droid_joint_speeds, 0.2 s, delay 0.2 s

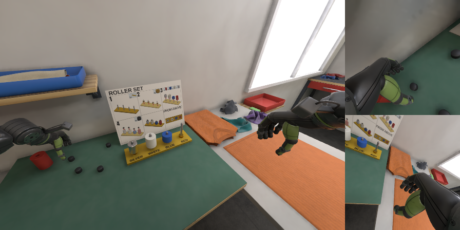R joints 89 76 -49 127 -93 96 -136, 378 -299 231, -1 0 -100, 100 9 -1, 49, tips 14 15 124, 21 79 125, 4 79 125, -13 80 122, -28 81 110. L joints 109 80 -113 97 65 -60 51, 500 500 64, 1 0 -100, -89 -45 -1, 78, tips 15 -1 124, 21 -93 126, 4 -93 126, -13 -93 122, -27 -92 108. Torso joints 352. Base. Head 0 32. Camera 110 1 494, 85 0 -52, 0 -100 0

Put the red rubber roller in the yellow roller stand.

[0.00, 0.00, 0.00, 0.00, 0.00, 0.00, 0.00, 0.48, 0.000, 0.000, 0.000, 0.000, 0.000, 0.000, 0.000, 0.000, 0.000, 0.000, 0.000, 0.000, 0.000, 0.000, 0.000, 0.00, 0.00, 0.00, -0.03, 0.01, 0.01, -0.03, 0.19, 0.000, 0.000, 0.000, 0.000, 0.000, 0.000, 0.000, 0.000, 0.000, 0.000, 0.000, 0.000, 0.000, 0.000, 0.000, 0.000, 0.000, 0.000, 0.00, 0.00, 0.00]
